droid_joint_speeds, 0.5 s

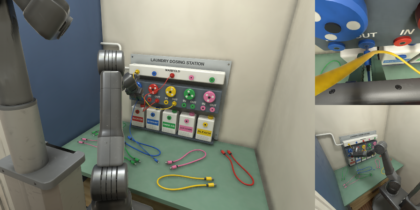R joints -28 37 74 -36 34 53, 728 213 270, 70 0 -71, 0 -100 -1, 11. Torso joints 416. Base. Camera -345 -300 663, 89 31 -35, 34 -94 4

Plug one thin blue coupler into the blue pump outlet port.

[0.01, 0.03, -0.04, -0.01, 0.00, 0.00, 1.00, 0.000, 0.000, 0.000, 0.000]
